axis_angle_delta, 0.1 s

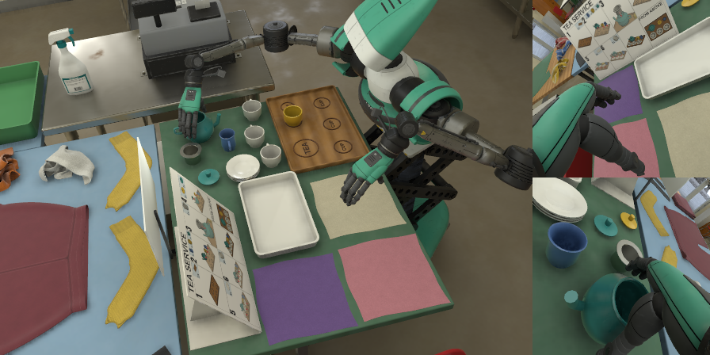R 661 -326 61, 0 1 -100, 62 79 0, 96, tips 15 -24 116, 21 118 117, 4 118 118, -12 119 114, -28 115 94. L 400 332 213, 0 1 -100, -100 0 0, 96, tips 15 12 123, 21 -106 124, 4 -106 125, -13 -107 122, -28 -104 102. Base. Camera 968 1095 1282, -24 -64 -73, -90 43 -7

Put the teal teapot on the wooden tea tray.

right position: 0.0 0.0 -0.5; rotation: 0.62 -0.79 0.01 0.2; thumb: 0.0 0.0 0.0; index: 0.0 -0.1 0.0; middle: 0.0 0.0 0.0; ring: 0.0 0.0 0.0; little: 0.0 0.1 -0.1
left position: 0.0 0.0 0.0
base: 0.0 0.0 0.0
